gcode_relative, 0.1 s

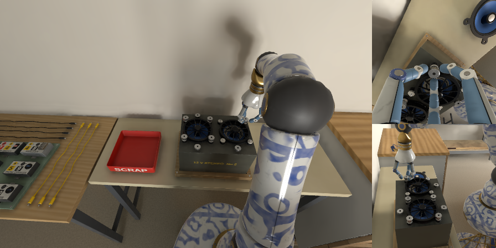R 536 -85 215, 1 0 -100, -99 -14 -1, 29, tips 0 -23 147, 20 11 147, -20 11 147. Base. Camera 20 155 711, 69 4 -73, 5 -100 0

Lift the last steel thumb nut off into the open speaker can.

G91 G1 X0.0 Y0.0 Z0.0 A0.0 B0.0 C0.4 S25.9
M100 (thumb) 0.0 2.8 0.0
M100 (index) -2.5 -0.9 0.4
M100 (middle) 2.0 -0.7 0.1
